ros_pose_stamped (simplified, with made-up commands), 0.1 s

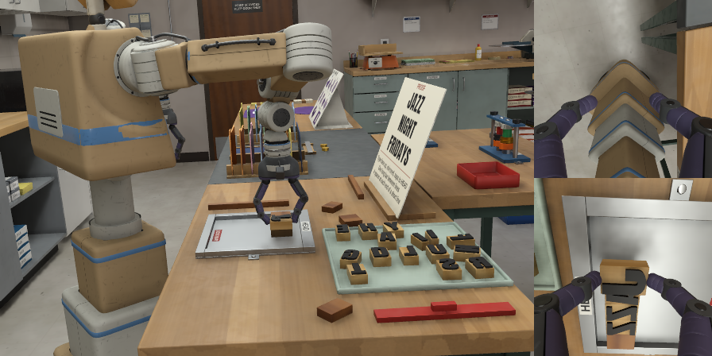R 276 -321 59, 0 0 -100, -80 61 0, 45, tips 0 -30 146, 0 32 146. L 299 299 117, 0 1 -100, 71 -70 0, 56, tips 0 37 146, 0 -36 147. Base. Camera -464 -1304 467, 57 79 -25, 80 -59 -6
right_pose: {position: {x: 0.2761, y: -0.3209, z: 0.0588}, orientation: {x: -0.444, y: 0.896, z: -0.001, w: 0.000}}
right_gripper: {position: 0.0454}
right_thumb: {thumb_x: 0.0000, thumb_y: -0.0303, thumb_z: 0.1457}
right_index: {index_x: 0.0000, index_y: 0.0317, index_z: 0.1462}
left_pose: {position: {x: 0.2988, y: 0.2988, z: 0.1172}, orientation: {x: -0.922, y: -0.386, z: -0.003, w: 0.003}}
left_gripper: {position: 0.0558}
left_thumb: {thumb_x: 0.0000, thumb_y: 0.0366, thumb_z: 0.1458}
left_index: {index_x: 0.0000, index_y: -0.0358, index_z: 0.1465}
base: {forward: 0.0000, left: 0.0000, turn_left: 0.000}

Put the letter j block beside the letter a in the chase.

right_pose: {position: {x: 0.2761, y: -0.3214, z: 0.0446}, orientation: {x: -0.444, y: 0.896, z: -0.001, w: 0.000}}
right_gripper: {position: 0.0304}
right_thumb: {thumb_x: 0.0000, thumb_y: -0.0185, thumb_z: 0.1429}
right_index: {index_x: 0.0000, index_y: 0.0156, index_z: 0.1423}
left_pose: {position: {x: 0.2987, y: 0.2988, z: 0.1172}, orientation: {x: -0.922, y: -0.386, z: -0.003, w: 0.002}}
left_gripper: {position: 0.0560}
left_thumb: {thumb_x: 0.0000, thumb_y: 0.0365, thumb_z: 0.1462}
left_index: {index_x: 0.0000, index_y: -0.0362, index_z: 0.1466}
